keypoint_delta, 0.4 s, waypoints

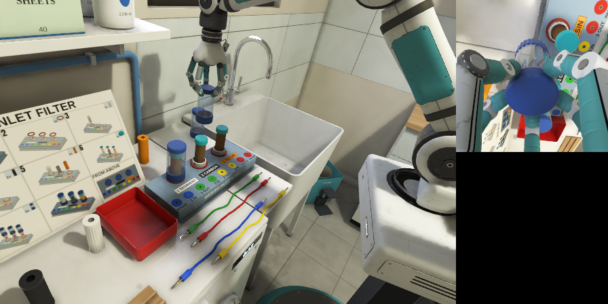R -22 330 815, 1 100 -1, 15 -1 -99, 48, tips 0 -32 146, 31 -10 146, 19 26 146, -18 26 145, -30 -11 146. Base. Camera 599, 8 57 82, 99 -14 0

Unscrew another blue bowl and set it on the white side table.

R500587544520499487482500516t500528485i462508476m478468477r521470478l536511477 B500500500
